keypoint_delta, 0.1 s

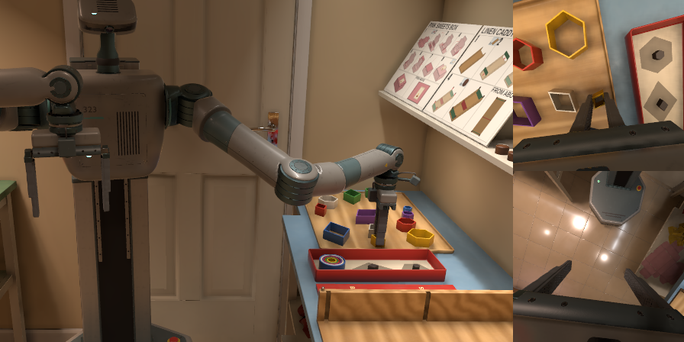R -375 420 1045, 0 100 0, 95 0 32, 128. L 398 664 1482, 0 100 0, -2 0 -100, 26. Base. Camera 694, 1 30 95, 100 -4 0

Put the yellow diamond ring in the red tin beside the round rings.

R500500500500500500500500500 L500478500501499507500499492 B500500500
